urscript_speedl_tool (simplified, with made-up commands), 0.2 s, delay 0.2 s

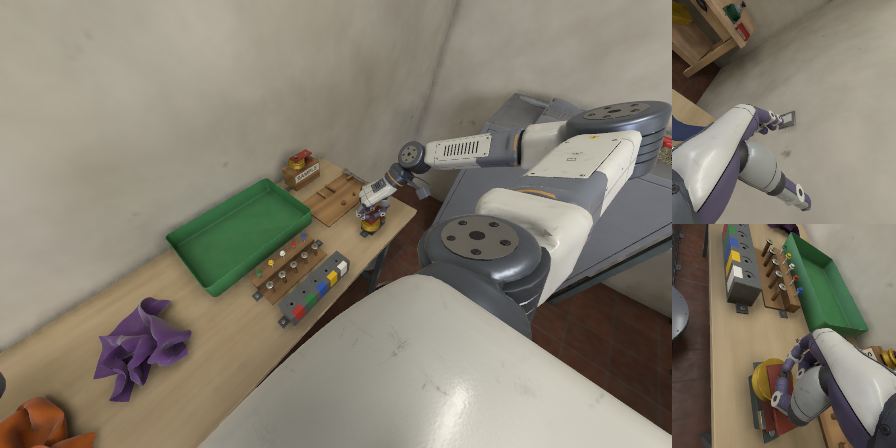R 109 537 465, 0 100 0, -98 0 -20, 2, tips 18 34 106, 18 58 108, 7 45 63, -10 43 56, -22 41 51. L -633 2 -145, -85 -9 52, 53 -29 80, 96, tips 15 12 123, 21 -106 124, 4 -106 125, -13 -107 122, -28 -104 102. Base. Head -47 51. Camera 594, 0 77 63, 100 0 0

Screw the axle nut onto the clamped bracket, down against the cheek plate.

right: speedl(in_tool([-0.002, 0.001, 0.000, -0.03, 0.02, 0.65]), a=5)
right: rq_move(255)
right: set_thumb([0.000, 0.000, 0.000])
right: set_index([0.000, 0.000, 0.000])
right: set_middle([0.000, 0.000, 0.000])
right: set_ring([0.000, 0.000, 0.000])
right: set_little([0.000, 0.000, 0.000])
left: speedl(in_tool([0.000, 0.000, 0.000, 0.00, 0.00, 0.00]), a=5)
left: rq_move(0)
left: set_thumb([0.000, 0.000, 0.000])
left: set_index([0.000, 0.000, 0.000])
left: set_middle([0.000, 0.000, 0.000])
left: set_ring([0.000, 0.000, 0.000])
left: set_little([0.000, 0.000, 0.000])
set_base([0.000, 0.000, 0.00])
set_head([0.00, 0.00])
